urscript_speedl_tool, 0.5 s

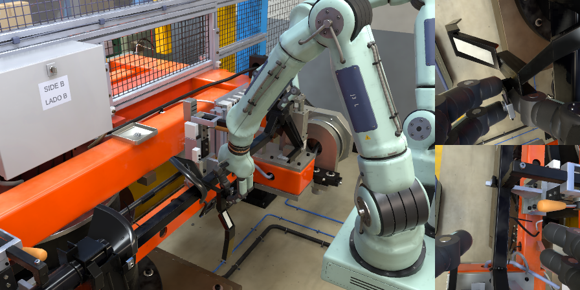R 169 499 1359, -39 91 -16, -81 -26 52, 75, tips 0 -50 176, 15 48 178, -15 48 178. L 36 699 1095, -11 95 28, -73 -27 63, 1, tips 0 11 176, 15 -14 177, -15 -11 178. Camera 1651, 0 44 90, 100 0 0

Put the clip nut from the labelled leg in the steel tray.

speedl(in_tool([0.000, 0.000, 0.000, 0.00, 0.00, 0.00]), a=5) # right
rq_move(130) # right
set_thumb([0.000, 0.000, 0.000]) # right
set_index([0.000, 0.000, 0.000]) # right
set_middle([0.000, 0.000, 0.000]) # right
speedl(in_tool([0.000, 0.004, -0.012, 0.00, 0.00, 0.00]), a=5) # left
rq_move(255) # left
set_thumb([0.000, 0.001, 0.002]) # left
set_index([0.000, 0.000, 0.000]) # left
set_middle([0.000, 0.000, 0.000]) # left
